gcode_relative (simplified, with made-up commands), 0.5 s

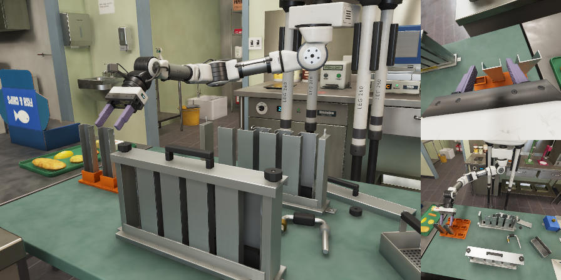R 946 -271 183, 78 11 -62, 12 -99 -3, 65. Base. Camera 1484 522 387, -75 -61 -27, -63 78 -3

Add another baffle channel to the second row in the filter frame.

G91 G1 X11.6 Y1.0 Z-17.1
